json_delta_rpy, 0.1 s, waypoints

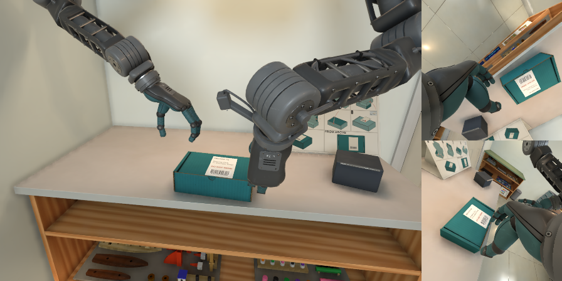R 155 -150 173, -7 3 -100, 6 100 2, 70, tips 15 4 124, 21 89 125, 4 89 125, -13 90 121. L 264 57 162, -94 5 -34, -34 2 94, 51, tips 15 -14 124, 24 -79 126, 6 -80 125, -10 -41 66. Base. Camera 738 14 387, -92 -12 -36, -14 99 2

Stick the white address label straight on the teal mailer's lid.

{"done": true}
